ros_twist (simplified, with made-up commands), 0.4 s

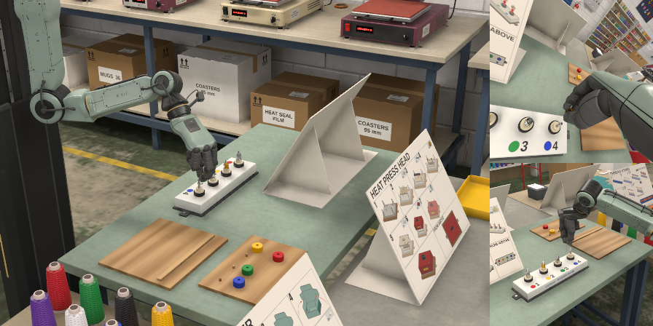R 489 121 114, 1 0 -100, 95 -31 1, 3, tips 19 44 149, 31 65 150, 8 67 150, -13 50 71. Base. Camera 1587 -1248 988, -52 74 -43, 82 57 -2

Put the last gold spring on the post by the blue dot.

twist: {linear: {x: -0.055, y: 0.015, z: 0.000}, angular: {x: 0.01, y: 0.00, z: -0.07}}
gripper: {position: 0.000}
thumb: {thumb_x: 0.000, thumb_y: 0.000, thumb_z: 0.000}
index: {index_x: 0.000, index_y: 0.000, index_z: 0.000}
middle: {middle_x: 0.000, middle_y: 0.000, middle_z: 0.000}
ring: {ring_x: 0.000, ring_y: 0.000, ring_z: 0.000}
cmd_vel: {linear: {x: 0.000, y: 0.000}, angular: {z: 0.000}}
